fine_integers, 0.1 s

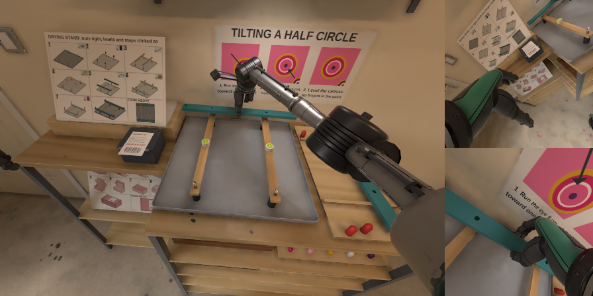R 734 -265 94, -2 0 -100, 94 -34 -2, 34, tips 15 22 124, 24 71 125, 7 72 125, -10 43 56, -22 41 51. L 398 323 218, 0 -1 -100, -93 37 0, 96, tips 15 12 123, 21 -106 124, 4 -106 125, -13 -107 122, -28 -104 102. Base. Head -15 38. Camera 122 -23 490, 70 -20 -68, -26 -97 2
73378,-26494,9377,-25599,-18034,188,3401,1517,2242,12408,2424,7135,12519,654,7150,12512,-973,4297,5593,-2189,4144,5122,39824,32274,21765,17618,-25905,80,9600,1503,1200,12308,2110,-10567,12423,399,-10621,12530,-1255,-10690,12154,-2815,-10438,10222,0,0,0,-2632,6634

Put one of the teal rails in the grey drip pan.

73277,-26560,9337,-25602,-18037,188,1866,1862,5341,11403,2159,5535,12113,580,5650,12003,-983,4320,5577,-2155,4145,5122,39819,32292,21762,17619,-25906,84,9600,1502,1200,12308,2110,-10567,12423,399,-10621,12529,-1255,-10690,12154,-2815,-10438,10222,1,6,0,-2651,6622
